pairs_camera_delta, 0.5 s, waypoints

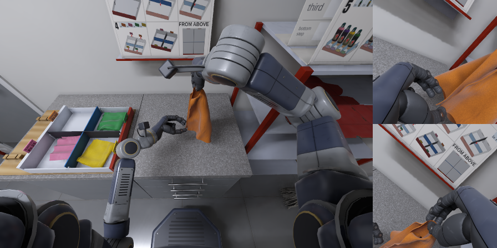R 37 -118 441, -3 40 92, -13 -91 39, 0, tips 16 45 122, 24 57 125, 6 56 124, -10 43 56, -22 42 51. L -13 10 591, 93 11 34, 13 78 -61, 23, tips 15 -29 124, 24 -66 125, 6 -67 125, -10 -40 66, -21 -39 60. Base. Head 0 52. Camera 638, 0 -61 -79

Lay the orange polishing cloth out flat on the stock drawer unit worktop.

R: position x=+0 y=+0 z=+0 thumb thumb_x=+1 thumb_y=+15 thumb_z=-7 index index_x=-2 index_y=-10 index_z=-4 middle middle_x=+0 middle_y=-8 middle_z=-4 ring ring_x=+0 ring_y=+0 ring_z=+0 little little_x=+0 little_y=+0 little_z=+0 | L: position x=+6 y=-14 z=+10 rotation rx=+0.0 ry=+0.0 rz=+0.0 grip=+1 thumb thumb_x=+0 thumb_y=+1 thumb_z=+0 index index_x=+0 index_y=-1 index_z=+0 middle middle_x=+0 middle_y=+1 middle_z=+1 ring ring_x=+0 ring_y=+0 ring_z=+1 little little_x=+0 little_y=+0 little_z=+0 | base forward=+0 left=+0 turn_left=+0.0
